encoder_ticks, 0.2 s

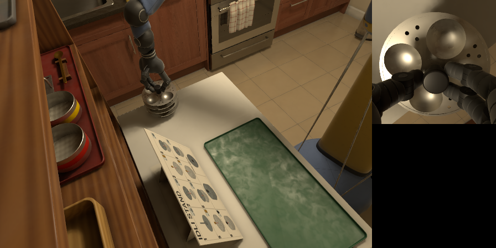R joints 71 72 -91 81 -69 -3 158, 665 -737 152, 0 -1 -100, 51 -86 1, 24, tips 0 -24 176, 15 23 178, -15 22 178. Torso joints 891. Camera 1028 28 912, -33 -52 -79, -76 64 -11
2850,2872,1010,2968,1260,2010,3841,24,0,-24,176,15,23,178,-15,22,178,891

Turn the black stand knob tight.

2851,2871,1009,2968,1259,2011,3818,26,0,-26,176,15,25,178,-15,24,178,891
